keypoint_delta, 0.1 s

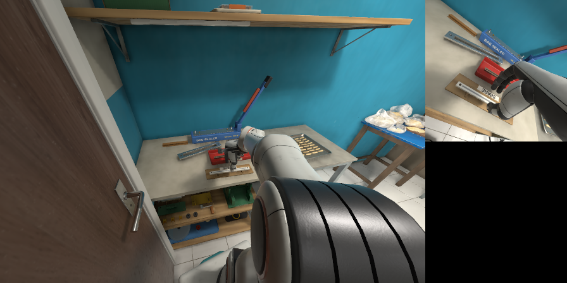R 99 557 555, 0 100 0, -16 0 99, 40, tips 22 36 177, 33 97 178, 9 97 178, -14 57 94, -30 55 85. Camera 1423, 0 59 81, 100 0 0

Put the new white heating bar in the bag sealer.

R498508499502500495500500504t500500500i500500500m500500500r500500500l500500500
